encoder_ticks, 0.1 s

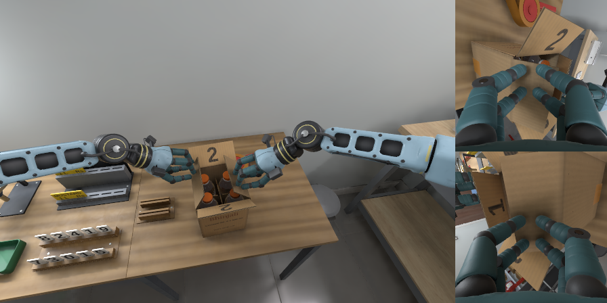R joints 86 45 -106 96 -51 43 -68, 466 -39 261, -7 72 -69, 6 -69 -72, 12, tips 19 -14 131, 19 14 131, -19 14 131, -19 -10 130. L joints 91 59 -113 106 -64 28 -44, 502 117 261, 26 -67 -69, 25 -65 72, 11, tips 19 14 131, 19 -14 131, -19 -14 131, -19 10 130. Torso joints 902. Base. Head 0 48. Camera 133 0 750, 67 0 -74, 0 -100 0
3021,2558,841,3146,1470,2541,1274,12,19,-14,131,19,14,131,-19,14,131,-19,-10,130,3079,2717,761,3257,1317,2363,1550,11,19,14,131,19,-14,131,-19,-14,131,-19,10,130,902,0,0,2048,2047,2594

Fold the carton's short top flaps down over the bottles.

3011,2514,825,3157,1441,2487,1317,12,19,-15,131,19,14,132,-19,15,132,-19,-16,132,3099,2622,737,3238,1262,2317,1662,11,19,14,131,19,-14,131,-19,-14,131,-19,17,132,902,0,0,2048,2047,2594
